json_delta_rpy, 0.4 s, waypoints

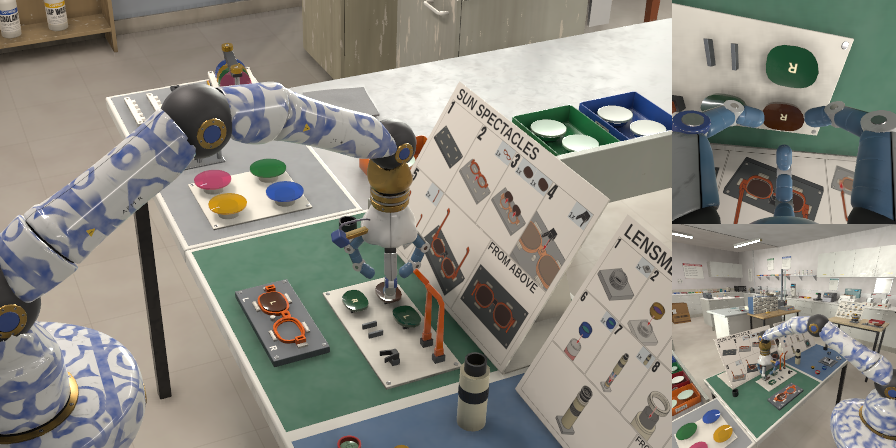R 645 117 37, 0 0 -100, 33 94 0, 46, tips 0 -31 133, 27 16 133, -27 16 133. Base. Camera 96 -1145 1033, 29 79 -54, 94 -35 -1

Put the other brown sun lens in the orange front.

{"arm": {"position": {"x": -0.8, "y": -3.4, "z": -21.1}, "rotation": {"roll": 0.0, "pitch": 0.0, "yaw": -1.0}, "grip": 0.32, "thumb": {"thumb_x": 0.0, "thumb_y": 0.2, "thumb_z": -0.1}, "index": {"index_x": -0.2, "index_y": -0.1, "index_z": -0.1}, "middle": {"middle_x": 0.1, "middle_y": 0.0, "middle_z": 0.1}}, "base": {"forward": 0.0, "left": 0.2, "turn_left": 0.0}}
